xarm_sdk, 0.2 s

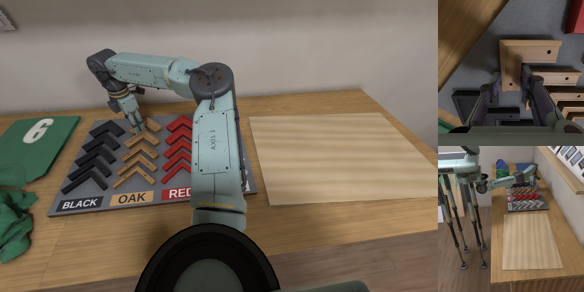R 783 247 45, 0 0 -100, -72 -69 0, 39. Base. Head -8 50. Camera 232 -11 526, 64 -9 -77, -14 -99 0
arm.set_servo_cartesian([782.5, 247.4, 45.0, -179.9, 0.3, -46.2])
arm.set_gripper_position(280)
base.move(0.0, 0.0, 0.0)
head.move(-8.1, 49.9)

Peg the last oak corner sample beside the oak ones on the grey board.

arm.set_servo_cartesian([782.5, 247.4, 57.2, -179.9, 0.3, -46.2])
base.move(0.0, -0.2, 0.0)
head.move(-8.0, 49.9)
